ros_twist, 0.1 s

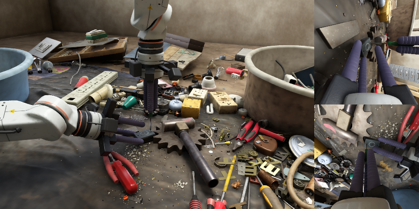R 731 -103 107, 0 0 -100, -94 -34 0, 10. L 697 -77 32, 71 -55 -44, 35 -27 90, 40. Camera 186 -320 388, 85 31 -42, 35 -94 2

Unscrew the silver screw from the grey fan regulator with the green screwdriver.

right_twist: {linear: {x: 0.000, y: 0.000, z: 0.000}, angular: {x: 0.00, y: 0.00, z: 1.75}}
right_gripper: {position: 0.000}
left_twist: {linear: {x: 0.000, y: 0.000, z: 0.000}, angular: {x: 0.00, y: 0.00, z: 0.00}}
left_gripper: {position: 0.028}
